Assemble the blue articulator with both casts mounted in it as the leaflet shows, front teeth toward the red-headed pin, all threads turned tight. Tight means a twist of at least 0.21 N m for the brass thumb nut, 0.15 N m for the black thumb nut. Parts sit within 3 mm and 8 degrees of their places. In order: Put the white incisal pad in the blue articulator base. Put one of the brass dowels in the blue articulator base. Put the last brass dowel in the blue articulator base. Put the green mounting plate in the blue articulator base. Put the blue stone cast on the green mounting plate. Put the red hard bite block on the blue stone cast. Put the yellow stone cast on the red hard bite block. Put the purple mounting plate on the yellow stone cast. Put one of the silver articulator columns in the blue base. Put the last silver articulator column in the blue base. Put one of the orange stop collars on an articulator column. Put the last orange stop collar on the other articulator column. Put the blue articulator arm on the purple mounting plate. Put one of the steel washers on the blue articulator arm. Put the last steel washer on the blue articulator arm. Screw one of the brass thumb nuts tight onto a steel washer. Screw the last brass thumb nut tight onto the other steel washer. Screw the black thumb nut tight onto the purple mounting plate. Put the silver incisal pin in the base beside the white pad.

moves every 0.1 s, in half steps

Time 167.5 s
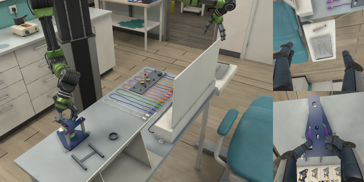C533 R415693481501600500556499583031t500476645i512523646m488524646e382656569 L630645644499600500435499576126t500575645i512426647m488426647e557570639

hold
hold
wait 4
R497502500t500515495i500489497m500486496
R497504500t500504499i500497499m500496499
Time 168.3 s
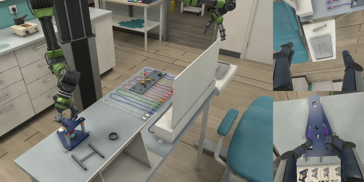C533 R415693481501600500556499583031t500476645i512523646m488524646e382656569 L630645644499600500435499576126t500575645i512426647m488426647e557570639

Rt500499500i500501500m500501500
Rt500498500i500502500m500502500
Rt500497500i500504500m500503500
Rt500496500i500506501m500504500
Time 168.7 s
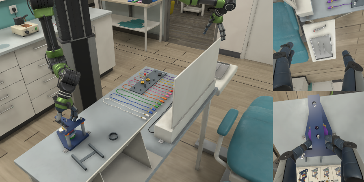C533 R415693481501600500556499583036t500473645i512524645m488527646e382656569 L630645644499600500435499576126t500575645i512426647m488426647e557570639

R497502500500502500500t500494500i500509501m500506500
Ri500510501m500504500
R497502503i500510501
Ri500509501
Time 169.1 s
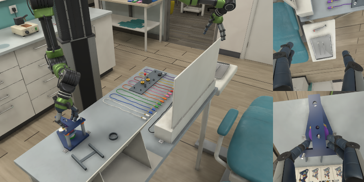C533 R415693481501600500557499582047t500467645i512532646m488531646e382656569 L630645644499600500435499576126t500575645i512426647m488426647e557570639

Ri500502501
Ri500498500
hold
R497496500i500497500 L493492501
R497484500e502484499 L493480501e500488500
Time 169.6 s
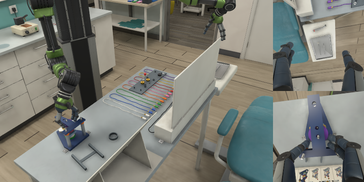C533 R415693481501600500557499582048t500467645i512533646m488532646e382656569 L630645644499600500435499576126t500575645i512426647m488426647e557569639

R497466500e502466499 L494464500e499472498
R497448500e502452499 L493448501e500456500
R496438501e502448496 L493436501e500442500
R496440501e502448496 L493436501e500442500
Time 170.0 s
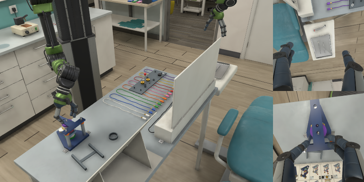C533 R415685481501600500557500582048t500467645i512532647m488532646e382649569 L630637644499600500435499576126t500575645i512426647m488426647e557561639

R497444500e503448497 L493440501e500450500
R497448500e503448497 L493446501e500456500
R498450501e502448499 L496448501e500458500
R498454501e502450499 L496452501e499462498
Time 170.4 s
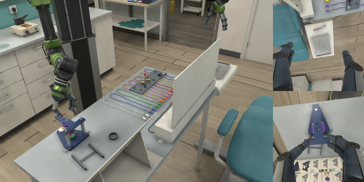C533 R415676481501600500557499582048t500467645i512532647m488532646e383640569 L630628644499600500435499576126t500575645i512426647m488426647e557551639

R498466501e500452500 L494462502e499476498
R497482500
R496494501 L493492501
hold
